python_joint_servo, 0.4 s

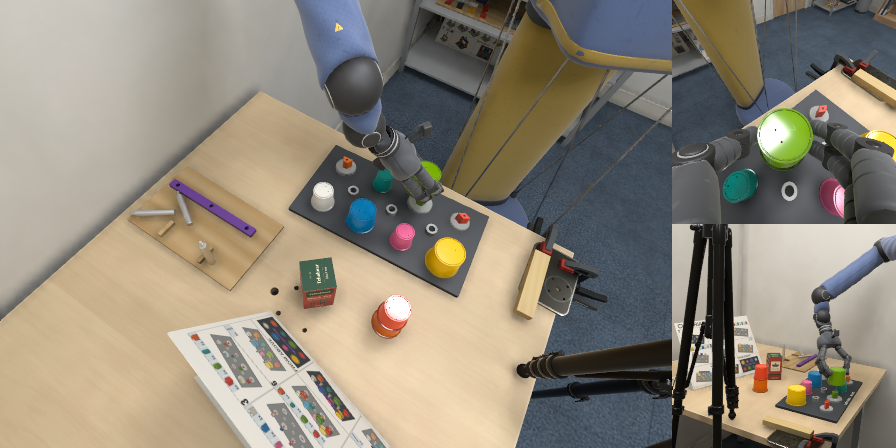R joints 75 95 -112 122 -55 24 94, 309 -441 130, -22 63 -74, 95 32 -1, 62, tips 0 -43 177, 15 41 178, -15 42 178. Torso joints 776. Base. Camera 831 -668 783, -49 4 -87, -4 100 7
arm.servo_j([1.315, 1.651, -1.957, 2.136, -0.959, 0.420, 1.637])
arm.gripper.move(0.062)
arm.move_thumb(0.000, -0.043, 0.177)
arm.move_index(0.015, 0.041, 0.178)
arm.move_middle(-0.015, 0.042, 0.178)
torso.move(0.776)
base.move(0.000, 0.000, 0.000)

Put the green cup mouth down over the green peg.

arm.servo_j([1.245, 1.575, -2.006, 2.093, -0.828, 0.381, 1.641])
arm.gripper.move(0.047)
arm.move_thumb(0.000, -0.033, 0.175)
arm.move_index(0.015, 0.033, 0.177)
arm.move_middle(-0.015, 0.034, 0.177)
base.move(0.000, 0.000, -0.001)
